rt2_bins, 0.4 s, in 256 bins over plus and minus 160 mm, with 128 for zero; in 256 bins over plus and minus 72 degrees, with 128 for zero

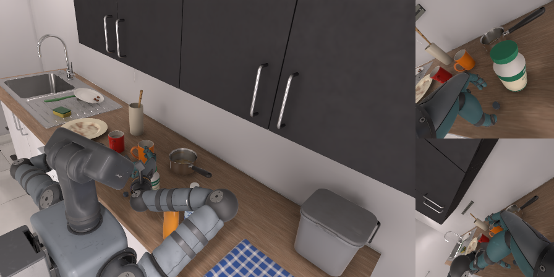R 322 204 292, 0 100 -1, 100 0 -2, 96, tips 15 -12 123, 21 106 124, 4 106 125, -13 106 121, -28 104 102. L 364 331 80, 2 -11 -99, -91 -41 2, 72, tips 15 -3 124, 23 -90 125, 6 -90 125, -10 -41 66, -21 -39 60. Camera -140 -519 872, 66 56 -51, 68 -73 9

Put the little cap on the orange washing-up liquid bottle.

0 129 127 135 127 127 131 0 128 128 128 128 128 128 128 128 128 128 128 128 128 128 128 124 127 107 138 130 131 63 128 128 128 128 128 128 128 128 128 128 128 128 128 128 128
